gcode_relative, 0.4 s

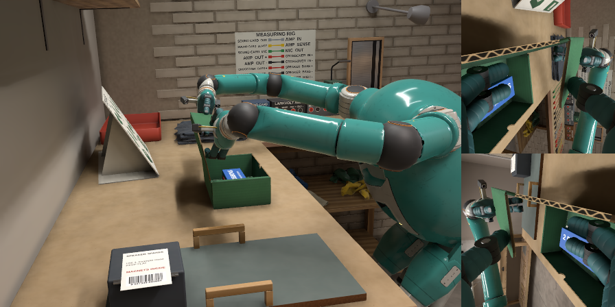R 629 -112 193, 15 92 -36, 14 -38 -91, 56, tips 0 -37 146, 12 37 147, -12 35 146. L 628 96 193, 19 -92 -35, -12 -38 92, 56, tips 0 37 145, 12 -36 147, -12 -35 146. Base. Camera 749 1202 455, -14 -95 -27, -99 16 -3

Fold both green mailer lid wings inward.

T1 G91 G1 X-0.4 Y-13.8 Z8.2 A0.0 B0.0 C0.0 S54.5
T1 M100 (thumb) 0.0 -1.7 -0.7
T1 M100 (index) 0.0 1.4 0.0
T1 M100 (middle) 0.0 1.7 0.0
T2 G91 G1 X-1.0 Y13.9 Z9.2 A0.0 B0.0 C0.0 S56.3
T2 M100 (thumb) 0.0 1.5 0.5
T2 M100 (index) 0.0 -1.4 -1.0
T2 M100 (middle) 0.0 -1.7 0.0
